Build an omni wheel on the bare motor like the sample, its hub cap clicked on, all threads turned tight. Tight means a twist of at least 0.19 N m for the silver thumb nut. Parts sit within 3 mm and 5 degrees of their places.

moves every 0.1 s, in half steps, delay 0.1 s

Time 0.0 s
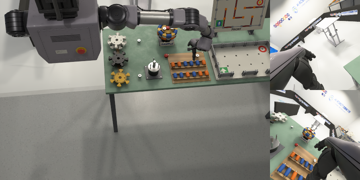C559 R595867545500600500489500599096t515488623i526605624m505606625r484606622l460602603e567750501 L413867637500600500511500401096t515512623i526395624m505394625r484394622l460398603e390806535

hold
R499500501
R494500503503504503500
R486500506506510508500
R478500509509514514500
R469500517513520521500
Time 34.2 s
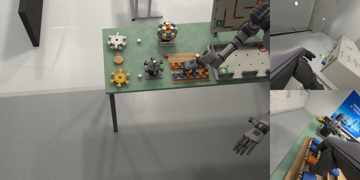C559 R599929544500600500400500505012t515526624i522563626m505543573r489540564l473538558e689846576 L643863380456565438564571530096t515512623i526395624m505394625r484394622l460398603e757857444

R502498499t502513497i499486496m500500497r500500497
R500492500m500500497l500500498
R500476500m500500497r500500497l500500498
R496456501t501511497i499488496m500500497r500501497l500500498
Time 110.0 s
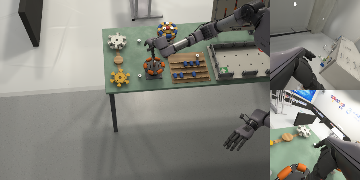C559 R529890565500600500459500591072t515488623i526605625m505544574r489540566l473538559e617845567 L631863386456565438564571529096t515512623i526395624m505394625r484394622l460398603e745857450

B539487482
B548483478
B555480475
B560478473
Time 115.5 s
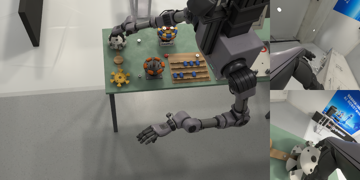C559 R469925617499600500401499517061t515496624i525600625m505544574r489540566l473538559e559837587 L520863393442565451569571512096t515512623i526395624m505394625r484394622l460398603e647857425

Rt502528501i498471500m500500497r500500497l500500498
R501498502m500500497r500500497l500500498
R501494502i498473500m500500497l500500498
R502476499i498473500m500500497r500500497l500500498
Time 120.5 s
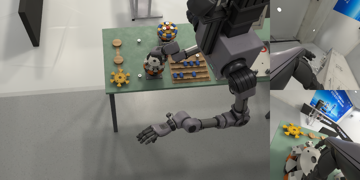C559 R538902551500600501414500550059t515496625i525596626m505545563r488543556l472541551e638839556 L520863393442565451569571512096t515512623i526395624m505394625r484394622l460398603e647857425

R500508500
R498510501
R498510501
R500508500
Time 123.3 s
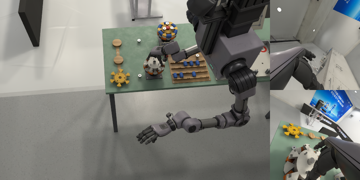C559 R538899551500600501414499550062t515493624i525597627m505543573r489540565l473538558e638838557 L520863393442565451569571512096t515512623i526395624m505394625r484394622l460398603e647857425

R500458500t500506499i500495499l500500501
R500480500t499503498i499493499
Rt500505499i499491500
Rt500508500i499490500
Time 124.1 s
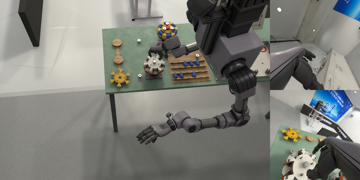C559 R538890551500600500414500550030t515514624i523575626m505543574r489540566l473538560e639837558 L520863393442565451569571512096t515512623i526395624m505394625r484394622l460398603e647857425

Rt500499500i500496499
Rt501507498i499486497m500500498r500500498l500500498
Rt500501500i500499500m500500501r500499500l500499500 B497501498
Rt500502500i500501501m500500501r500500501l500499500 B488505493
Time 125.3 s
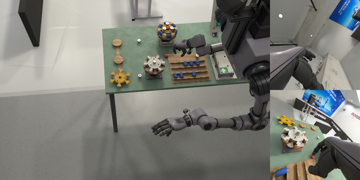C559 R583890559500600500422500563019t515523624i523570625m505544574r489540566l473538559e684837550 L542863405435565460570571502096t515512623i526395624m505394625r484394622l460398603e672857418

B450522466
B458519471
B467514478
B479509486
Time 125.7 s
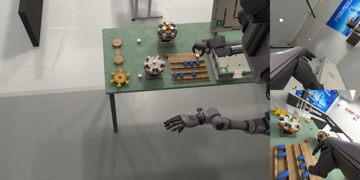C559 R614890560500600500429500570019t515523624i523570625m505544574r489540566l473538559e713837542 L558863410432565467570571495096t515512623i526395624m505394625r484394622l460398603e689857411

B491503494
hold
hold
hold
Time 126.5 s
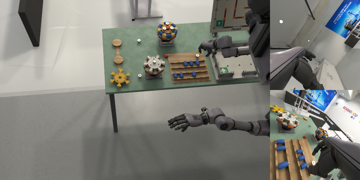C559 R622890560500600500430500572019t515523624i523570625m505544574r489540566l473538559e721837539 L562863412431565469570571493096t515512623i526395624m505394625r484394622l460398603e693857409

R467526483500484500500
R448542474500474500500
R438554467500464500500
R431562463500454500500
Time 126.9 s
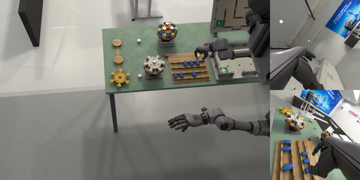C559 R614897556500600500421500561019t515523624i523570625m505544574r489540566l473538559e716842536 L562863412431565469570571493096t515512623i526395624m505394625r484394622l460398603e693857409

R425566460499448501500
R421568459499448501500
R421568462499448501500
R431562466500456500500
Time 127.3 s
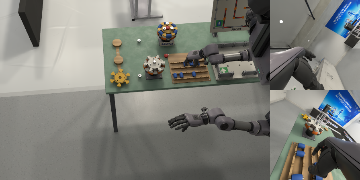C559 R598911547500600500404500529019t515523624i523570625m505544574r489540566l473538559e704850535 L562863412431565469570571493096t515512623i526395624m505394625r484394622l460398603e693857409

R448552474500466500500
R467544480499480501500
R481532491499490501500
R493518496
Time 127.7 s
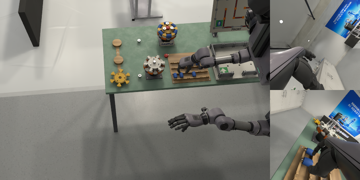C559 R588921542500600500400500509019t515523624i523570625m505544574r489540566l473538559e692855535 L562863412431565469570571493096t515512623i526395624m505394625r484394622l460398603e693857409

R497506500500498500500
hold
hold
hold
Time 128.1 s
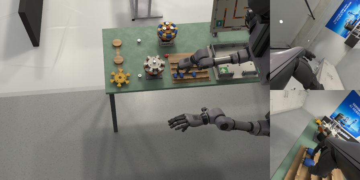C559 R588922542500600500400500507019t515523624i523570625m505544574r489540566l473538559e690855535 L562863412431565469570571493096t515512623i526395624m505394625r484394622l460398603e693857409

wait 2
R499514499
R499530499
R499534499500500503500
R500528500
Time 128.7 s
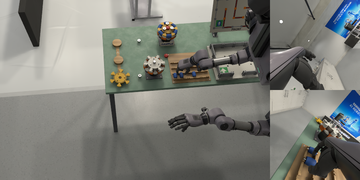C559 R588926542500600500400500507019t515523624i523570625m505544574r489540566l473538559e689856535 L562863412431565469570571493096t515512623i526395624m505394625r484394622l460398603e693857409

R500518500500500500500
R500506500
R500500500i500501501
Rt500502500i500501501
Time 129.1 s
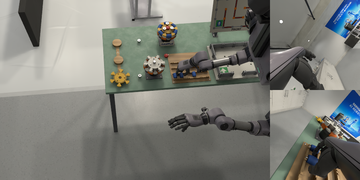C559 R588929542500600500400500507019t515523624i522569625m505544574r489540566l473538559e689856535 L562863412431565469570571493096t515512623i526395624m505394625r484394622l460398603e693857409

Rt500506500i500497500
Rt500505500i500495500
Rt500505500i500495500
Rt500501500i500499500
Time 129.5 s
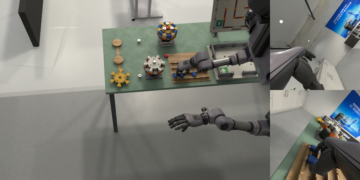C559 R588929542500600500400500507013t515527624i522567626m505544574r489540566l473538559e689856535 L562863412431565469570571493096t515512623i526395624m505394625r484394622l460398603e693857409

Rt500505499i499496499m500500499r500500499
Rt501510497i500491497m500500497r500500497l500500498
Rt501513496i499488496
Rm500500497r500500497l500500497
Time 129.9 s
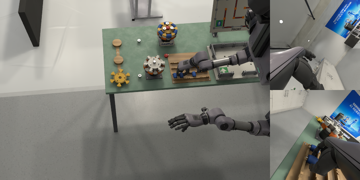C559 R588929542500600500400500507011t515529624i522566625m505544572r489540564l473538558e689856535 L562863412431565469570571493096t515512623i526395624m505394625r484394622l460398603e693857409

R500498500t501513497i499488497m500500497r500500497
R500494500t502513497m500500497l500500498
R499476499m500500497r500500497l500500498
R497458500500498500500i499488496m500500497r500501497l500500498
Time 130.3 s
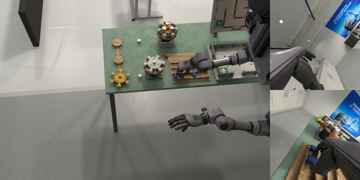C559 R588928542500600500400500508010t514529624i522565626m505544569r489540561l473538556e689856535 L562863412431565469570571493096t515512623i526395624m505394625r484394622l460398603e693857409

R494446500500488497500
R490440499500478494500t503512497m500500497r500501497l500501498
R480444498503470491500
R473452497503466491500
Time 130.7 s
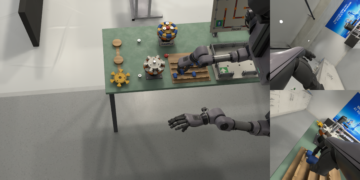C559 R586917542502600500400502497010t514529624i522565625m505544565r488541557l473538553e690855537 L562863412431565469570571493096t515512623i526395624m505394625r484394622l460398603e693857409

R467458494503462491500m500501498r500501499l500501498
R466466496504462490500
R462472494504464490500
R459476492504464490500
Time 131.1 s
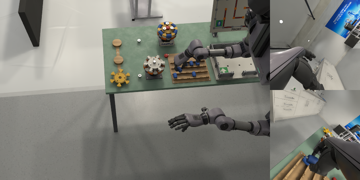C559 R580909541508600505405509471011t514529624i522565625m505545563r488542556l472539551e681857543 L562863412431565469570571493096t515512623i526395624m505394625r484394622l460398603e693857409

R459480492505462491500
R459482492505462491500
R459484492505464491500
R459486492507464493500
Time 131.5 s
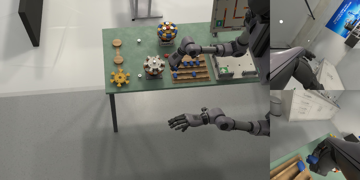C559 R572905540512599512417516447011t514529624i522565625m505545563r488542556l472539551e667859545 L562863412431565469570571493096t515512623i526395624m505394625r484394622l460398603e693857409

R459486492507464493500
R459486492507462495500
R460486493507464495500
R460488493508464494500
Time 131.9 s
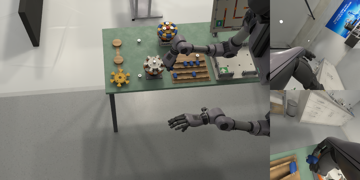C559 R563902538512597520434523428011t514529624i522565625m505545563r488542556l472539551e652858543 L562863412431565469570571493096t515512623i526395624m505394625r484394622l460398603e693857409

R460488490510464495500
R459486492510462495500
R457486490508462497500
R456486492510464498500
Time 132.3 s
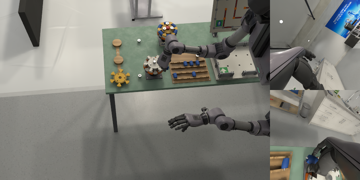C559 R555900537509595529456530415011t514529624i522565625m505545563r488542556l472539551e639856538 L562863412431565469570571493096t515512623i526395624m505394625r484394622l460398603e693857409

R456488492510464498500
R456492489510464498500
R452496490510464501500
R452502490510466501500
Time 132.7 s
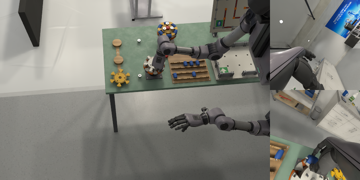C559 R545898535501593537480536409011t514529624i522565625m505545563r488542556l472539551e626851533 L562863412431565469570571493096t515512623i526395624m505394625r484394622l460398603e693857409

R467516494507478501500
R484526496
R497522500
hold
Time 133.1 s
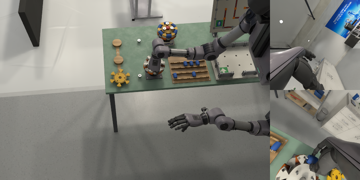C559 R539901534496591540492540409011t514529624i522565625m505545563r488542556l472539551e618847529 L562863412431565469570571493096t515512623i526395624m505394625r484394622l460398603e693857409

hold
hold
R501500499
Rt504513496r500501500l500501500
hold
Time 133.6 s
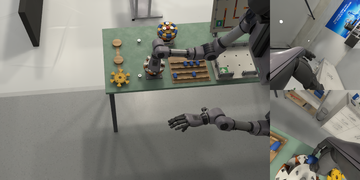C559 R539901534495591540492540409011t514529624i522565625m505545563r488542556l472539551e618847529 L562863412431565469570571493096t515512623i526395624m505394625r484394622l460398603e693857409

hold
R500502500
R499506501500504500500
R499508501500506500500
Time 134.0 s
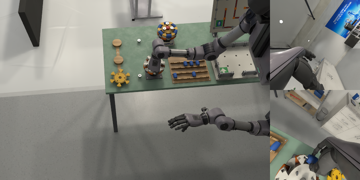C559 R539902534495591540492540409011t516529624i522565625m505545563r488543556l472540551e618847529 L562863412431565469570571493096t515512623i526395624m505394625r484394622l460398603e693857409

R499508501
R500510500
R500510500t502512497
R501510499
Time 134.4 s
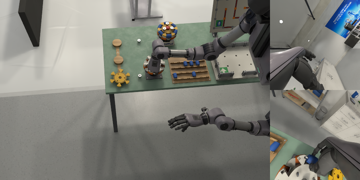C559 R538904535496591540490540409011t516529624i522565625m505545563r488543556l472540551e618847529 L562863412431565469570571493096t515512623i526395624m505394625r484394622l460398603e693857409

R500510500
R500512500
R500512500
R500508500
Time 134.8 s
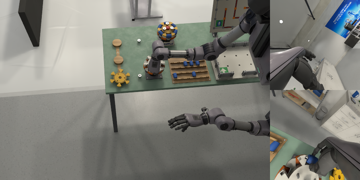C559 R539906535496591540490540409011t515529624i522565625m505545563r488543556l472540551e618847529 L562863412431565469570571493096t515512623i526395624m505394625r484394622l460398603e693857409

R500500500
hold
hold
hold
hold
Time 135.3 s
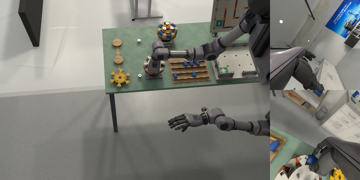C559 R538906535496591540490540409011t515529624i522565625m505545563r488543556l472540551e618847529 L562863412431565469570571493096t515512623i526395624m505394625r484394622l460398603e693857409

hold
Rt502511497i499489497
Rt501505499i500495499
Rt500499500i500501500
hold
Rt500499500
Rt500499500i500501500
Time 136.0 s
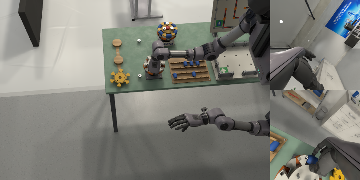C559 R539906535496591540490540409013t515527624i522567626m505545563r488543556l472540551e618847529 L562863412431565469570571493096t515512623i526395624m505394625r484394622l460398603e693857409

Rt500498500i500502500
Rt500497500i500503500
Rt500497500m500500501r500499501l500500501
Ri500501500m500499505r500498505l500499504
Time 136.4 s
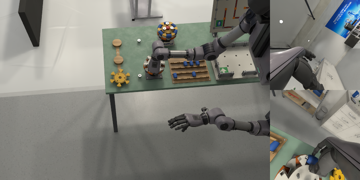C559 R538906535496591540490540409016t515526624i522569625m505545563r488543556l472540551e618847529 L562863412431565469570571493096t515512623i526395624m505394625r484394622l460398603e693857409

Rm500498507r500499505l501498505
R500480500t500499500m500498508r500499505l501498506
R500454500m500500506r500499505
R511440502496516499500m500501504r500499504l500499503
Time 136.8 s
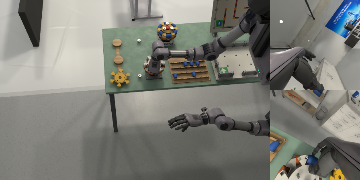C559 R539905535496591540490540409018t515524624i523570626m505543570r488542561l473538556e618847529 L562863412431565469570571493096t515512623i526395624m505394625r484394622l460398603e693857409

R527442506490536499500r500499503
R547466511486554501500l500500501
R559494513483562503500m500500501r500500501
R566516515482566505500r500500501
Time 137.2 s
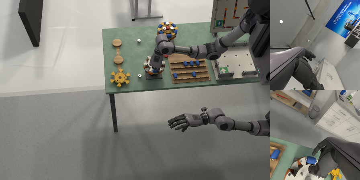C559 R544894535504594535469534411019t515523624i523570625m505544574r489540565l473537559e624851533 L562863412431565469570571493096t515512623i526395624m505394625r484394622l460398603e693857409

R564524516482568505500
R560528515483568506500
R556530513485566510500
R557532512488564513500
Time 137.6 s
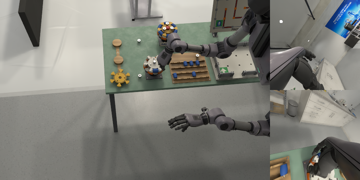C559 R557898538513597518430522432019t515523624i523570625m505544574r489540566l473538559e645857541 L562863412431565469570571493096t515512623i526395624m505394625r484394622l460398603e693857409

R557534512489564515500
R557540509489566515500
R554546509492564514500
R547558508495558514500
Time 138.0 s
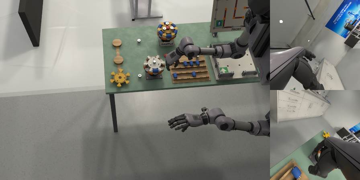C559 R569905540509600504405510471019t515523624i523570625m505544574r489540566l473538559e667859542 L562863412431565469570571493096t515512623i526395624m505394625r484394622l460398603e693857409

R540572507498552514500
R523566502499534510500
R508556500
R500534500
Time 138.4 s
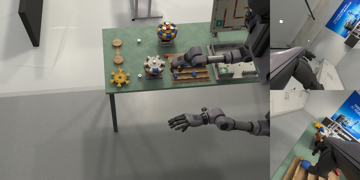C559 R576918541500600499400500506019t515523624i523570625m505544574r489540566l473538559e680858535 L562863412431565469570571493096t515512623i526395624m505394625r484394622l460398603e693857409

hold
hold
hold
hold
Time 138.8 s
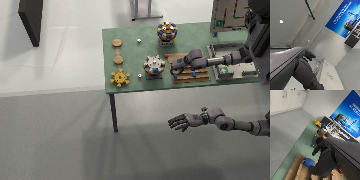C559 R576922541500600500400500507019t515523624i523570625m505544574r489540566l473538559e680858534 L562863412431565469570571493096t515512623i526395624m505394625r484394622l460398603e693857409

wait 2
R499516501
R499530501
R499534501
R500530500
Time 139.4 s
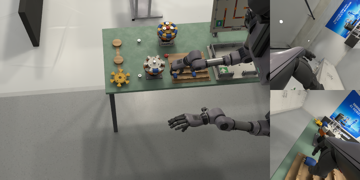C559 R576926541500600500400500507019t515523624i523570625m505544574r489540566l473538559e679858534 L562863412431565469570571493096t515512623i526395624m505394625r484394622l460398603e693857409

R500518500
R500506500
hold
Rt500501500i500499500
Rt500505500i499495500
hold
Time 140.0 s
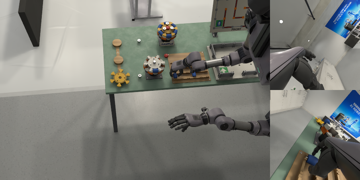C559 R576929541500600500400500507018t515523624i522570625m505544574r489540566l473538559e678859534 L562863412431565469570571493096t515512623i526395624m505394625r484394622l460398603e693857409

Rt500504500i499495500
Rt500501500i500498500
Rt501506498i500494498m500500499r500500499l500500499
Rt501511497i499490496m500500497r500500497l500500497
Rt501512497i499488496
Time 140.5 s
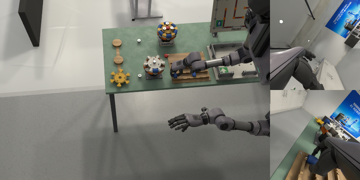C559 R576929541500600500400500507013t515527624i522565626m505544574r489540566l473538559e678859534 L562863412431565469570571493096t515512623i526395624m505394625r484394622l460398603e693857409

Rt501512497m500500497r500500497
R500498500m500500497r500500497l500500498
R500494500m500500497l500500498
R500478500m500500497r500500497l500500498
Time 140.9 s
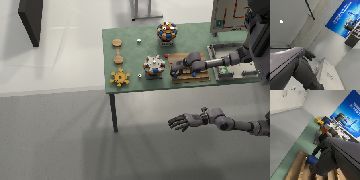C559 R576929541500600500400500507011t514528624i522565625m505544570r489540562l473538556e678859534 L562863412431565469570571493096t515512623i526395624m505394625r484394622l460398603e693857409

R500460500501500499500t502511497m500500497r500500497l500501498
R500436500501496496500
R496420499501490493500m500500497r500501497l500501498
R485408502502484489500
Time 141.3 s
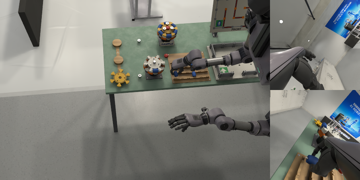C559 R576922541501600500400501507011t514528624i522565625m505544567r489540559l473538554e679858534 L562863412431565469570571493096t515512623i526395624m505394625r484394622l460398603e693857409

R469408501502480483500t503511498m500500497l500501498
R443418499504476481500m500501498r500501499
R421434500505476480500
R404458501506476479500
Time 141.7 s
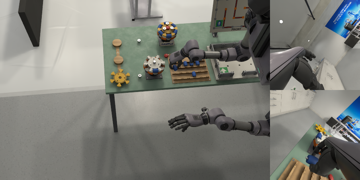C559 R571903541511599503401511493011t514528624i522564625m505544564r488541557l472539552e670859537 L562863412431565469570571493096t515512623i526395624m505394625r484394622l460398603e693857409

R392474501508474480500
R391484500509474481500
R392490498509474481500
R392492498508476483500
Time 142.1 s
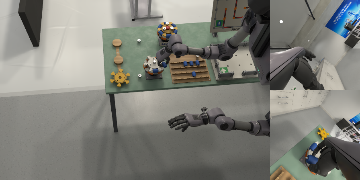C559 R550897542524596511406526477012t514528624i522564625m505545563r488542556l472539551e640856537 L562863412431565469570571493096t515512623i526395624m505394625r484394622l460398603e693857409

R397496500508478486500
R411506499508482488500
R428516498507486493500
R457526499504492498500
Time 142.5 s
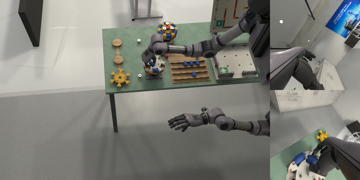C559 R529896542533592521415538464012t514528624i522564625m505545563r488542556l472539551e613844533 L562863412431565469570571493096t515512623i526395624m505394625r484394622l460398603e693857409

R484530499
R500522500501500501500
hold
hold
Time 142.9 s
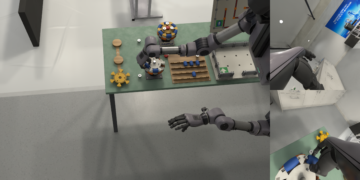C559 R524901542533591524417540462012t514528624i522564625m505545563r488542556l472539551e606838531 L562863412431565469570571493096t515512623i526395624m505394625r484394622l460398603e693857409

hold
hold
hold
hold
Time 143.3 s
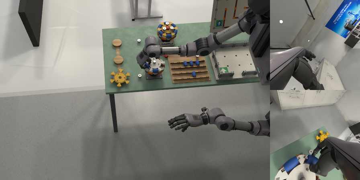C559 R524901542533591524417540462012t514528624i522564625m505545563r488542556l472539551e606838531 L562863412431565469570571493096t515512623i526395624m505394625r484394622l460398603e693857409

R500502500500502500500
R500506500500504500500
R501510499500504500500
R501510499
R500510500
